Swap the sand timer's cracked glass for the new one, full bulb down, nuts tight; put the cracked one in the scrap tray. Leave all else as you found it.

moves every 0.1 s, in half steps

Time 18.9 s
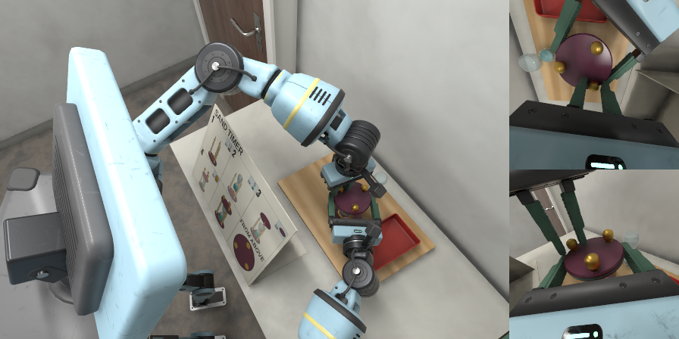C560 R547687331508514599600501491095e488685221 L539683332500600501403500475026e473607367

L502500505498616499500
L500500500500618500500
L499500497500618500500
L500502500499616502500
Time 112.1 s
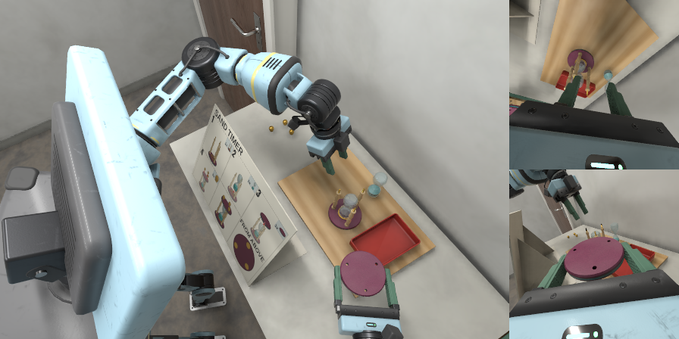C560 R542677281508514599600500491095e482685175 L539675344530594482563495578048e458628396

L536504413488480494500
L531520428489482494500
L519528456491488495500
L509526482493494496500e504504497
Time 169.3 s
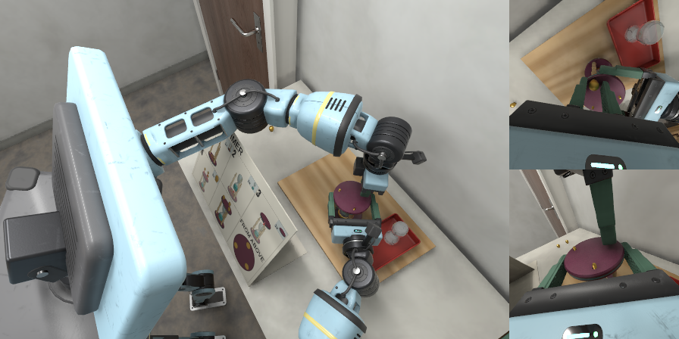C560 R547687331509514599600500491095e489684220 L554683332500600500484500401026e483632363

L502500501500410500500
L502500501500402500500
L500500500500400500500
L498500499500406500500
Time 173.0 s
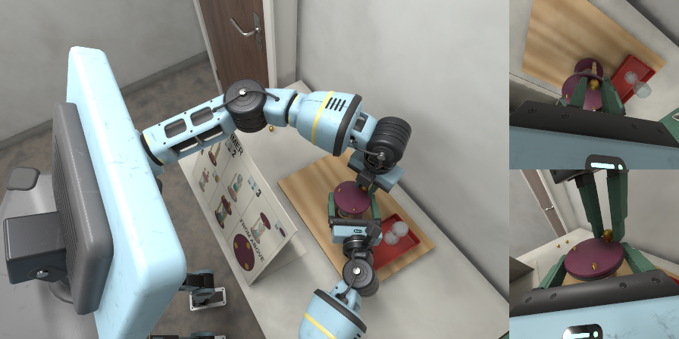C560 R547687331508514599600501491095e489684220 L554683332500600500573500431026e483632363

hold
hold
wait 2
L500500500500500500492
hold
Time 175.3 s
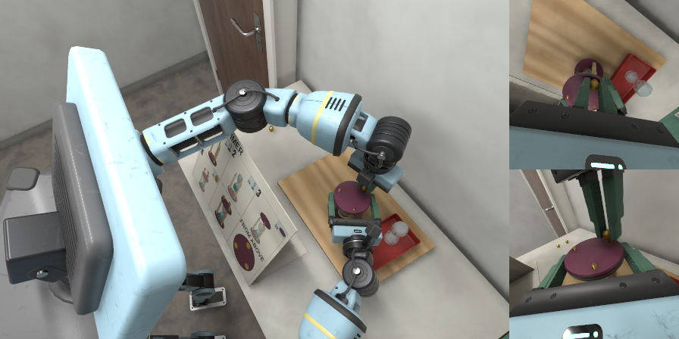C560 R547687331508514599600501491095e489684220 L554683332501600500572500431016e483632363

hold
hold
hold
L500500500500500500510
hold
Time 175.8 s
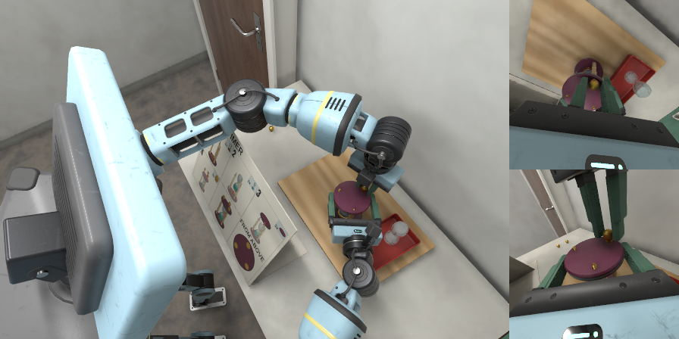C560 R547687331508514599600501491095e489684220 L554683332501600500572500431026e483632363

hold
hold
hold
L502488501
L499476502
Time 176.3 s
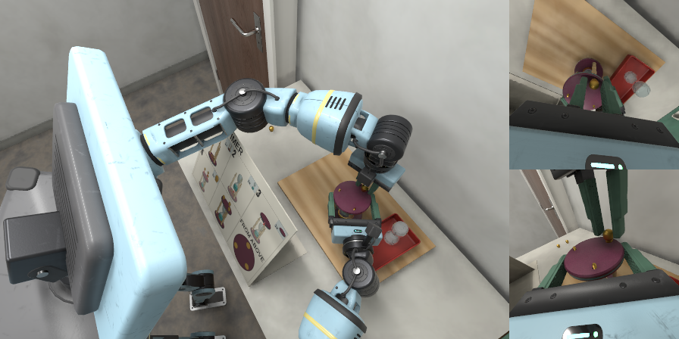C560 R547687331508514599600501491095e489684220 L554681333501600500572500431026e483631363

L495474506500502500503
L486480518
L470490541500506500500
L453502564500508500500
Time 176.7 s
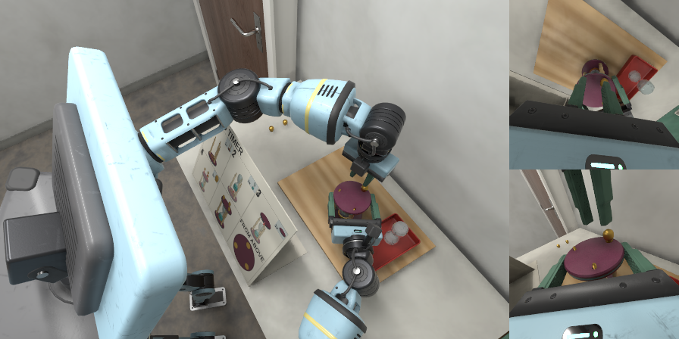C560 R547687330508514599600501491095e489684220 L549678339501600500570500428029e480629369

L442510581500510500500
L439514583499512502500
L438518585499512502500
L436520584499512502500
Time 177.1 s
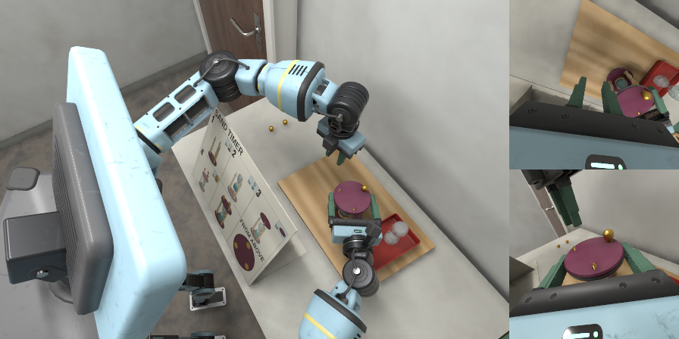C560 R547687331508514599600501491095e489684220 L536681357501600500563499423029e468631388

L436520584500510500500e431508568
L438522585502510501500e431508559
L438524585501512503500e427512554
L439526583499512502500
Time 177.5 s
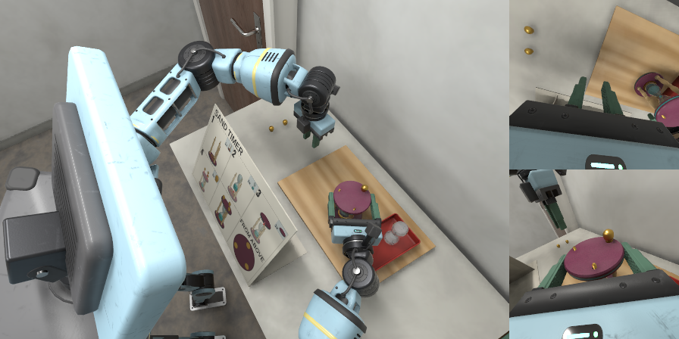C560 R547687331508514599600501491095e489684220 L522686376500600500556500417029e452634402

L438528585500512500500
L437530582500512500500
L438532580499512502500
L441534580499510502503
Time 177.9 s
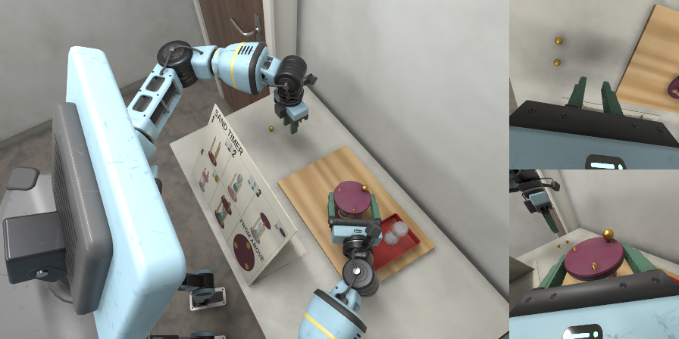C560 R547687331508514599600501491095e489684220 L508693394500600499549499413029e435638411

L442542581502510501500
L443548579502512501500
L450552566500510500500
L460554551500508500500
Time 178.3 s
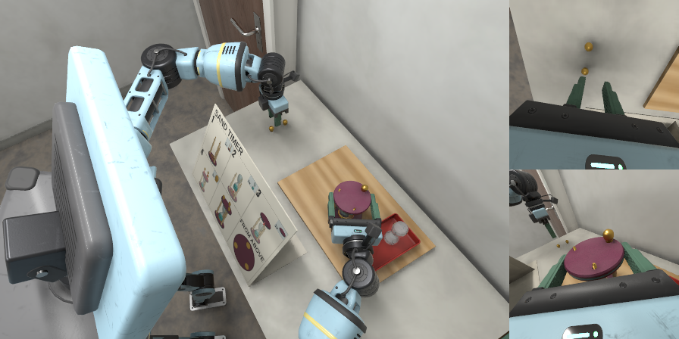C560 R547687331508514599600501491095e489684220 L496704410500600500542500409032e421642415

L474546532500508500500
L490532515
L497516505
L500506500
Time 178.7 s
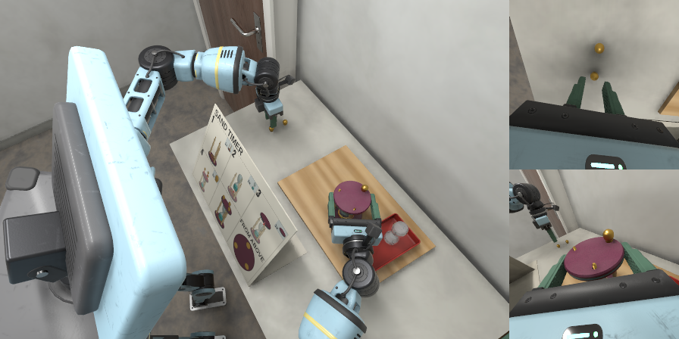C560 R547687331508514599600501491095e489684220 L494710413500600500539500408032e417644415

hold
hold
L501508498
L501518498
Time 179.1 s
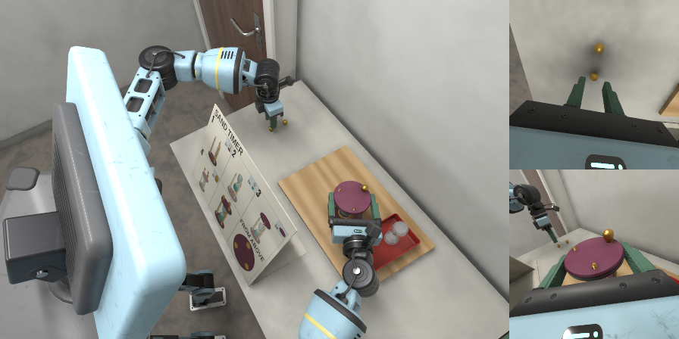C560 R547687331508514599600501491095e489684220 L494711413500600500539500408032e418644415

L500532500
L500542500
L500536500
L500524500
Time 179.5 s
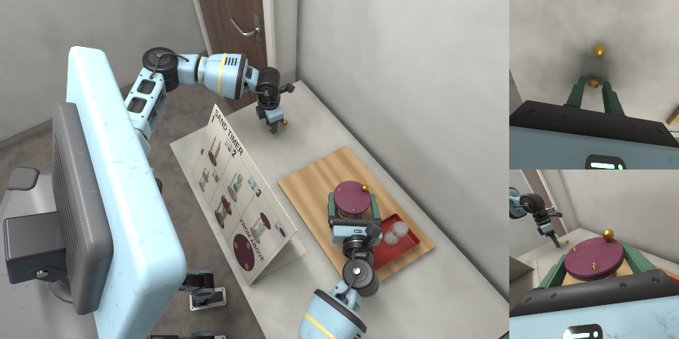C560 R547687331508514599600501491095e489684220 L494718413500600500539500408032e419645415

L500512500
hold
hold
L500500500499500502478
hold
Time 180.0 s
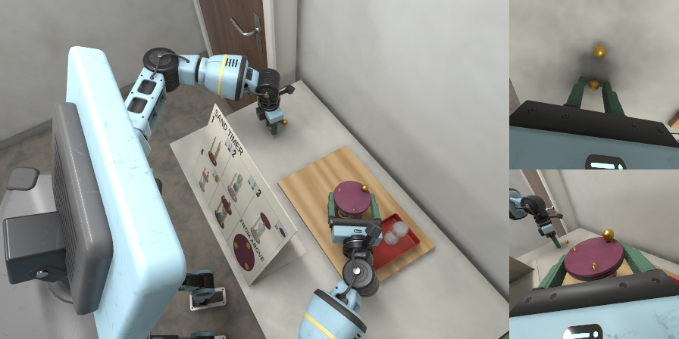C560 R547687331508514599600501491095e489684220 L494720413500600500539500408032e419646415

hold
hold
L500498500
L500486500
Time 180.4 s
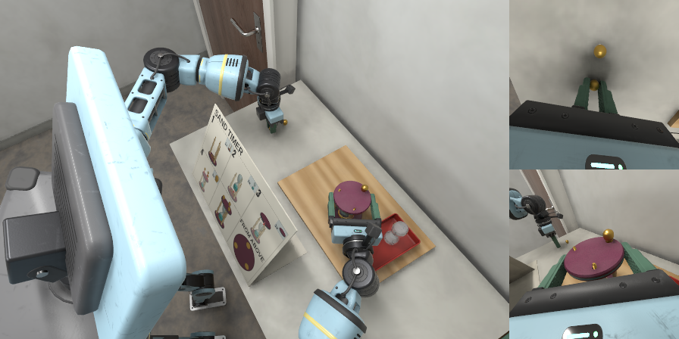C560 R547687331508514599600501491095e489684220 L494719413499600500539500408016e420646415

L501468498
L503442495
L508422488
L516410474502500501500e509480500
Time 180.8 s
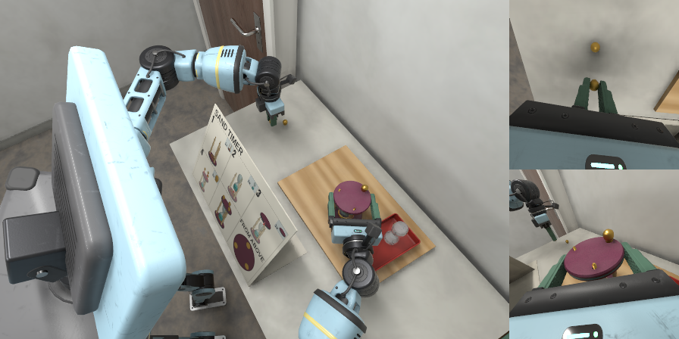C560 R547687331508514599600501491095e489684220 L495705411500600500539500408016e418644415

L524408458e524474497
L532412442
L538426432
L544436424
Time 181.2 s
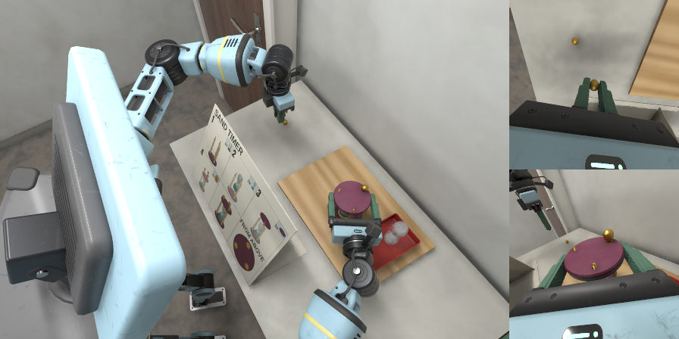C560 R547687331508514599600501491095e489684220 L503687398499600500539501408016e426639413

L547444418
L547454414500498500500
L546462416500488500500
L539474430498452499500e553476476
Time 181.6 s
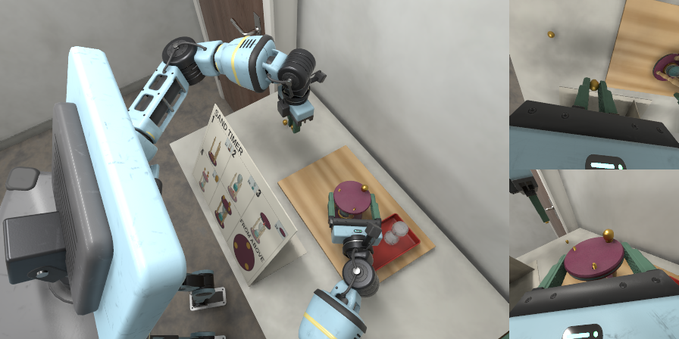C560 R547687331508514599600501491095e489684220 L512678381499600501543501410016e441634408

L531484449499414497500e539478477
L526488455501398498500e535486480
L525488457500396500500e534490477
L526490455500396500500e535488475
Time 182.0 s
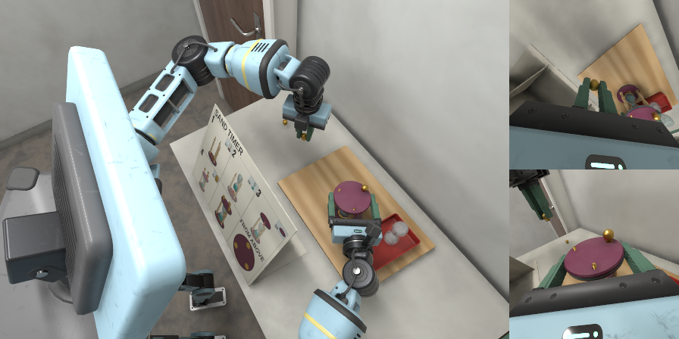C560 R547687331508514599600501491095e488684220 L518675370499600500591501460016e449630403

L526490455501396498500e533484475
L526492455501396498500e532480474
L525494457498396499500e530476473
L526494455498394499500
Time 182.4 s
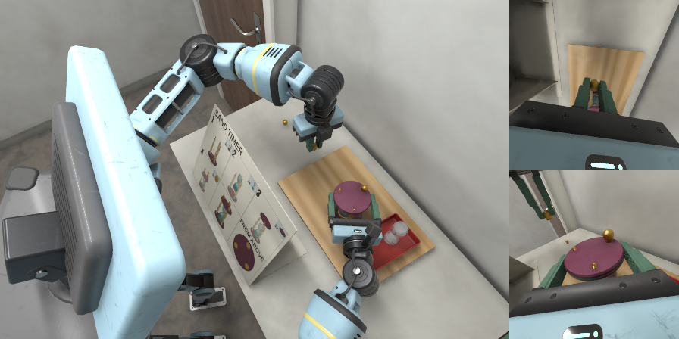C560 R547687331508514599600501491095e488684220 L524672359500600499589500546016e456626397

L526496455501394498500
L526496450501392498500
L528496451500390500500e533482463
L527498453500390500500e531480462
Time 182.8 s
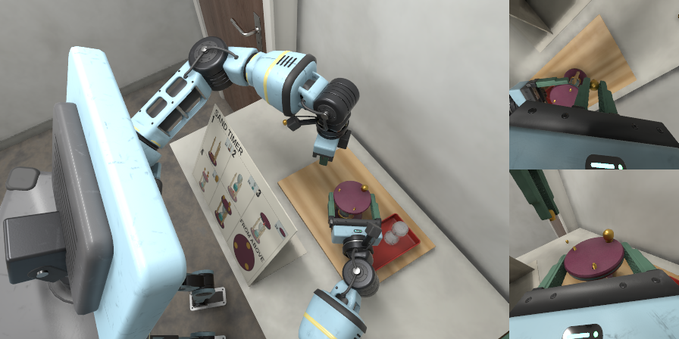C560 R547687331508514599600501491095e489684220 L530672348500600500526500597016e463623390

L527498453500390500500e532484460
L527498453500392500500
L528502451500390500500
L528502451501390498500
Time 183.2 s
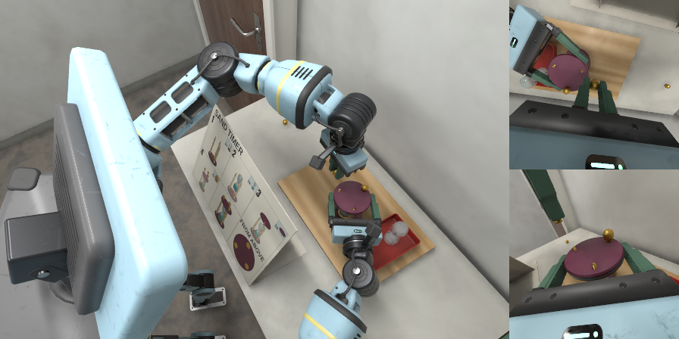C560 R547687331508514599600501491095e489684220 L536672338500600499446501584016e470620381

L528504451503388499500
L528504451500386500500e529484448
L526508450500386500500
L528510451501384498500
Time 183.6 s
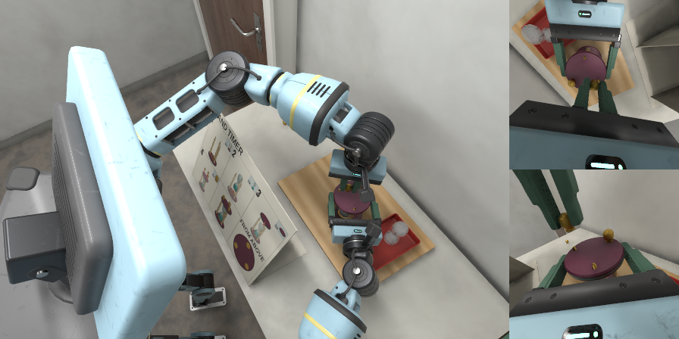C560 R547687331508514599600501491095e489684220 L542673327500600500401500513016e476617370

L526516455500392500500
L523516460500404500500e519494451
L514518473500426500500e512490464
L507514486501452498500e504496484
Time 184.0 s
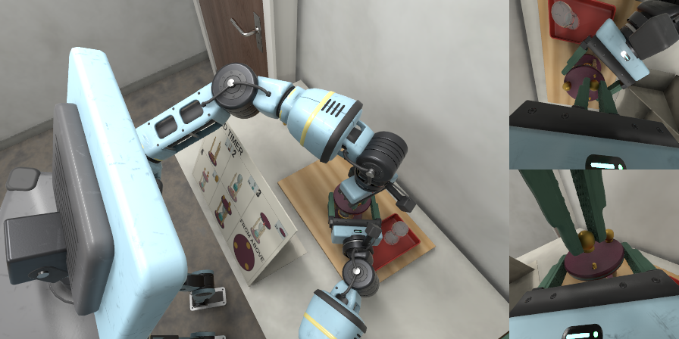C560 R547687331508514599600501491095e489684220 L546677319500600501413500451016e481616360

L503508495500476500500
L501504498500492500500
L500500500500498500500
hold
hold
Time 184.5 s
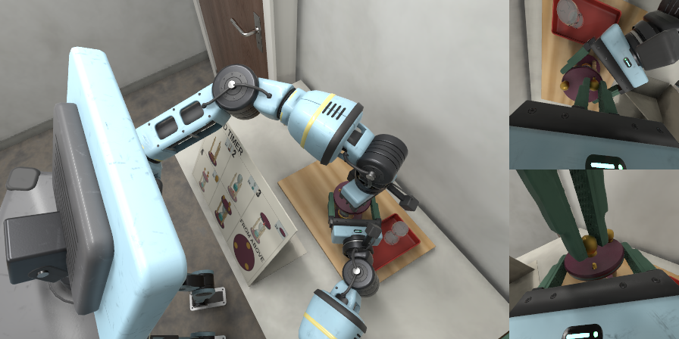C560 R547687331508514599600501491095e489684220 L546677319500600501417500444016e481616359

hold
L500508500
L499516502497500501500
L499520502
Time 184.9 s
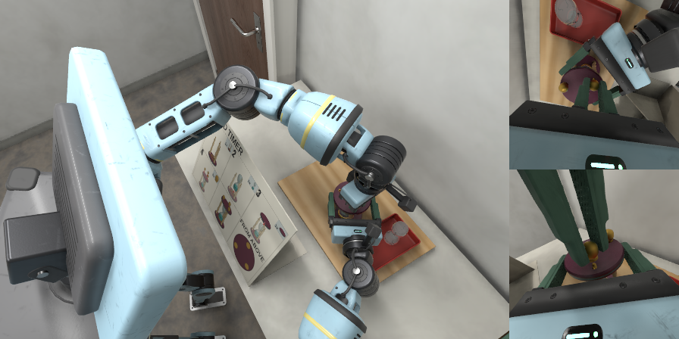C560 R547687331508514599600501491095e489684220 L546680319500600499417499444016e481617359

L499518502
L500516500
L500512500500508500500
L500506500500548500500
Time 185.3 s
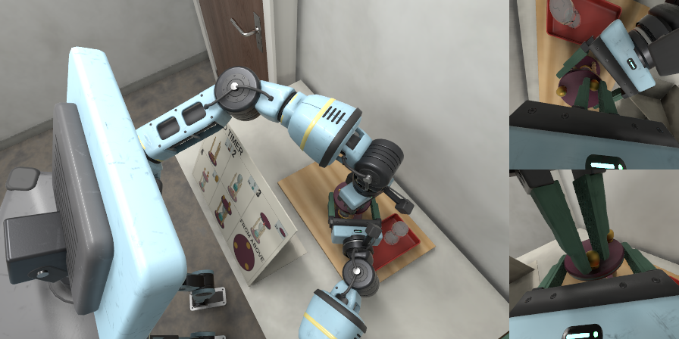C560 R547687330508514599600501491095e489684220 L546682319500600500413500451016e481619360

L500504500500592500500
L500504500500612500500
L500504500500618500500
L500504500499618502500
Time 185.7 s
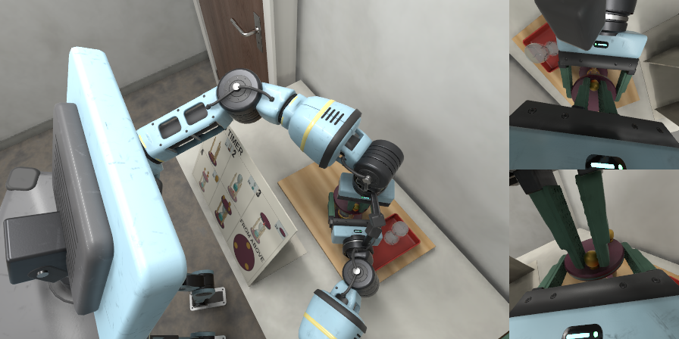C560 R547687330508514599600501491095e489684220 L546682319500600500405500532016e482622361

L498504499499618502500
L498504499497618501500e499508506
L500504500497620501500
L499504502500618500500
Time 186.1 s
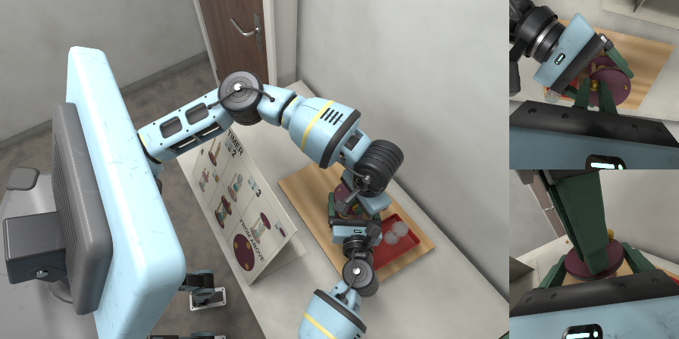C560 R547687330509514599600500491095e489684220 L546682319500600500455500589016e482624362

L499504502500616500500
L499504502499618502500
L499504502499618502500
L499504502499618502500
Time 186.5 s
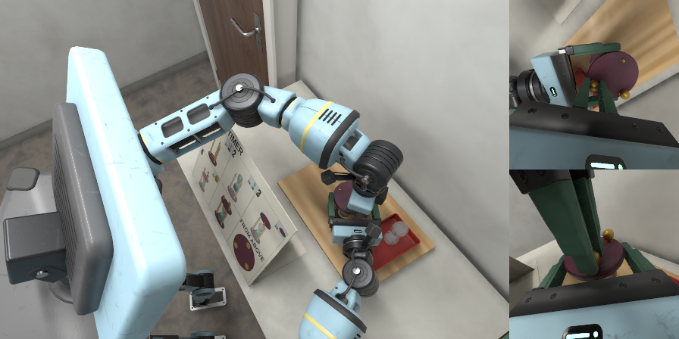C560 R547687331509514599600501491095e489684220 L546682319500600501550499587016e482627363

L499504502499618502500e502506501
L499504502499618502500
L499504502500618500500
L501504503499618502500
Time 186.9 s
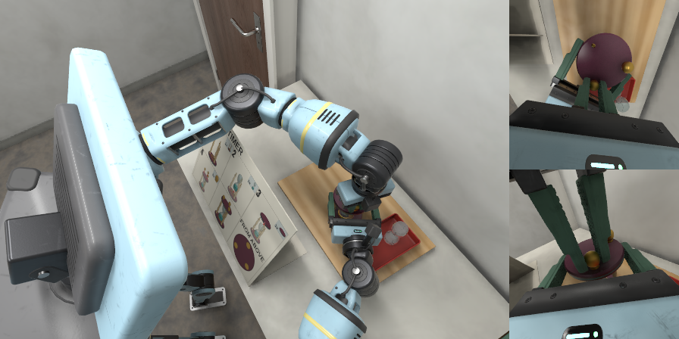C560 R546687331509514599600500491095e489684220 L546682319501600500599499516016e482628364

L501504503499620502500
L501504503500618500500
L501504503500618500500e503504499
L502504501499616502500
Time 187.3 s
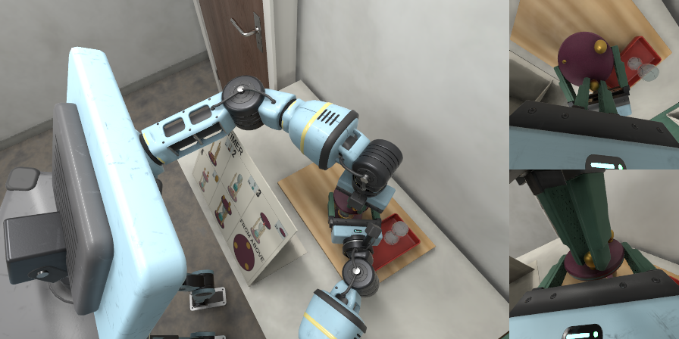C560 R547687331508514599600501491095e489684220 L546682319501600500575499433016e483630364

L502504501499618502500
L502504501500618500500
L502504501500616500500
L502504501500616500500
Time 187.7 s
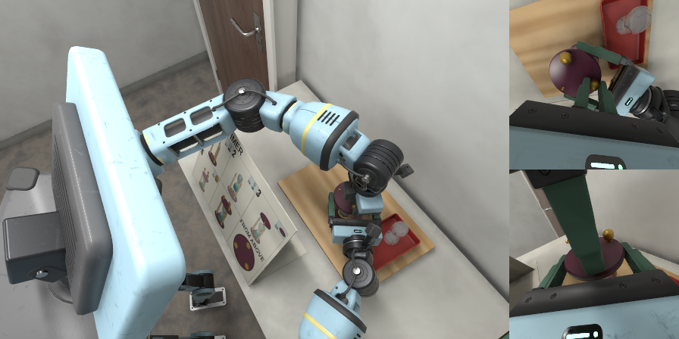C560 R547687331508514599600501491095e489684221 L546682319500600500495500400016e483632364

L502504501500608500500
L502504501500568500500e501498498
L502504501500524500500
hold
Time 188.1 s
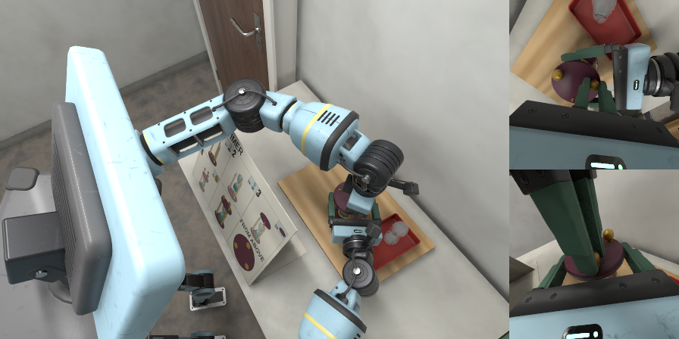C560 R547687331508514599600501491095e488684221 L546683319500600500455500411016e483632363

hold
L500500500
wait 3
L502502501500452500510
L502504501500406500500
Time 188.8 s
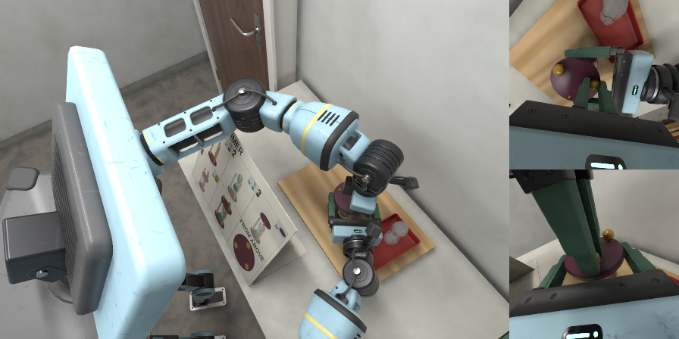C560 R547687331508514599600501491095e488684221 L546683319500600500478500402023e483632363

L502504501500390500500
L500502500500388500500
L500500500500388500500
L500500500500388500500e498486499
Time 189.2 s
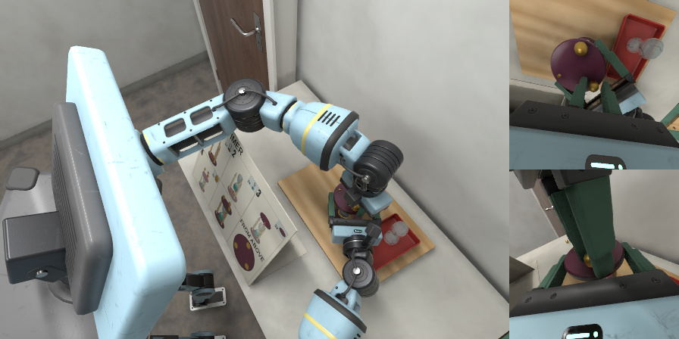C560 R547687331508514599600501491095e488684220 L546683319500600499559500420026e483631363

L500500500501388498500
L500498500501388498500
L500500500500388500500
L500500500500388500500
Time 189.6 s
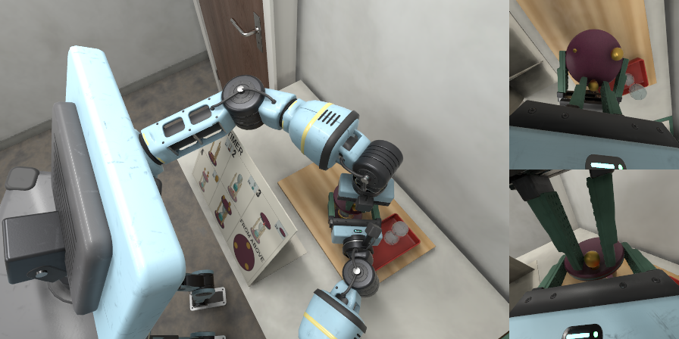C560 R547687331508514599600501491095e488684221 L546683319501600500600499492026e483629363

L500500500500388500500
L500500500500388500500
L500500500500388500500
L500500500500384500500e499488497
